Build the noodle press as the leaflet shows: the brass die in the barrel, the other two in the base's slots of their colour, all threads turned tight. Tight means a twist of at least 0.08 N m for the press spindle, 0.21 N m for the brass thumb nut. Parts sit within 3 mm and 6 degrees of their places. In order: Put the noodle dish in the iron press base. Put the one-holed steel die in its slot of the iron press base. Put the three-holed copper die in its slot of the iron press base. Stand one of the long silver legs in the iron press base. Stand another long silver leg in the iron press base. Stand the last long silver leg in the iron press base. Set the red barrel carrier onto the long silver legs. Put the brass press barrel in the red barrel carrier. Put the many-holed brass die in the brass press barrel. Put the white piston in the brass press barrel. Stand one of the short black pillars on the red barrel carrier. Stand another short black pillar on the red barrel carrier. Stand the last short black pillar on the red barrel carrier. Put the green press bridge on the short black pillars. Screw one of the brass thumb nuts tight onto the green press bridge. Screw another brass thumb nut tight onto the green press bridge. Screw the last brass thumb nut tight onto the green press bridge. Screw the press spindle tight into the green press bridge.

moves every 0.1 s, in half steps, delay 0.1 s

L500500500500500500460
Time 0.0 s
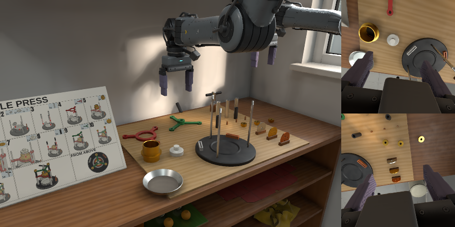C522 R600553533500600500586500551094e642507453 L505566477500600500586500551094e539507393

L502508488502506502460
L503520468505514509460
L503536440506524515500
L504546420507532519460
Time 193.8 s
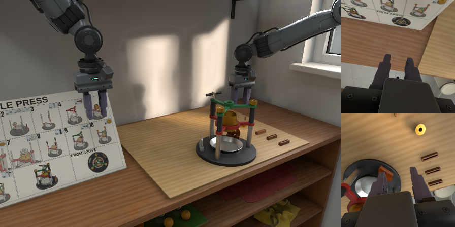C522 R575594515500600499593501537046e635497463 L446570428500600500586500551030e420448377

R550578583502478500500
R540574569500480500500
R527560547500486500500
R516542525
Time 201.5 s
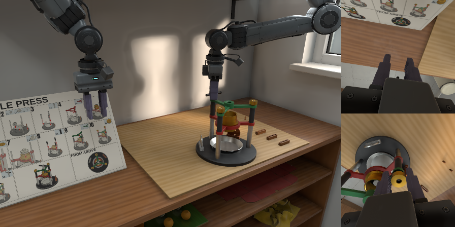C522 R540576493500600501509499600031e628505484 L446570428500600500586500551030e420448377

R492500487
R541502486
R572500491
R559500499
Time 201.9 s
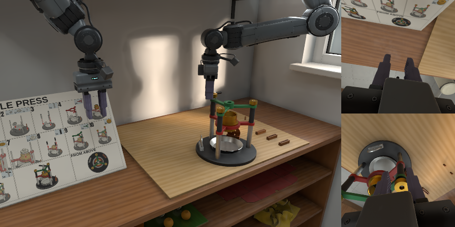C522 R539576492500600500509500600032e628505484 L446570428500600500586500551030e419448377

R517500511
R461500514
R430500509
R441500501
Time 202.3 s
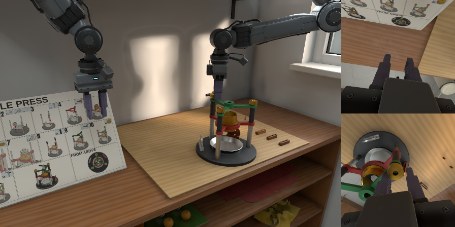C522 R542576493500600499509501600032e627505482 L446570428500600500586500551030e420448377

R483500489
R541502484
R571500489
R557500499
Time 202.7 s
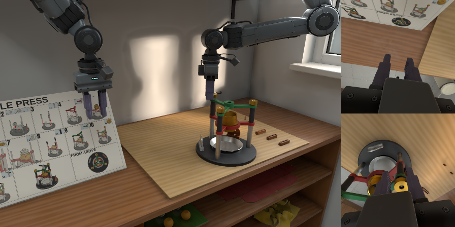C522 R539576492500600500509500600032e628505484 L446570428500600500586500551030e419448377

R517500511
R461500516
R429500511
R441500501
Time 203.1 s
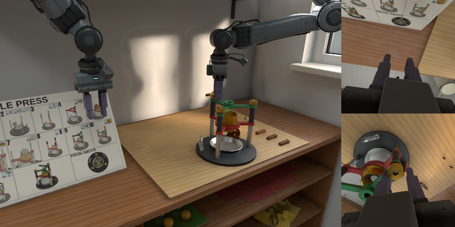C522 R542576493500600499509501600032e627505482 L446570428500600500586500551030e420448377

R481500489
R539502484
R573500489
R559500499
